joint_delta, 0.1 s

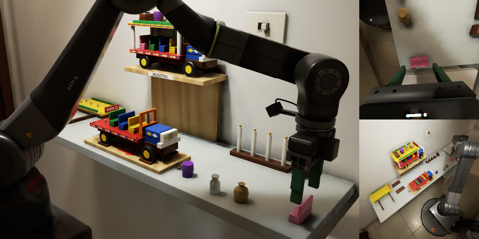R joints 50 47 60 0 73 -139, 398 -511 867, 0 1 -100, 100 -3 0, 72. Torso joints 334. Base. Camera -253 -732 1222, 73 61 -32, 64 -77 1

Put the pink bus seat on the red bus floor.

R500502502500496500501 B500500500
